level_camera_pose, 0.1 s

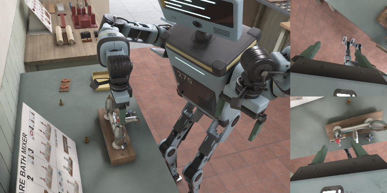R -62 632 701, 1 100 1, -31 0 95, 76. L 296 508 532, 0 100 0, -62 0 79, 110. Base. Camera 850, 3 62 79, 100 -5 0
R484658425501600501469500595076 L574627383500600500438500579110 B500500500

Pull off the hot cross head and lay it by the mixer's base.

R484658424500600500469500595076
